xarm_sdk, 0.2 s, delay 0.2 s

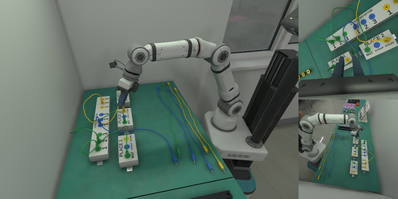R 655 282 1005, 35 21 -91, -12 -96 -27, 20. Base. Camera 471 822 1424, 9 -81 -59, -99 -10 -1
arm.set_servo_cartesian([655.1, 282.2, 1005.0, -163.8, -18.0, -12.3])
arm.set_gripper_position(154)
base.move(0.0, 0.0, 0.0)

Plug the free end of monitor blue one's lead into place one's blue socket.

arm.set_servo_cartesian([583.1, 316.9, 999.8, -161.2, -3.8, -22.9])
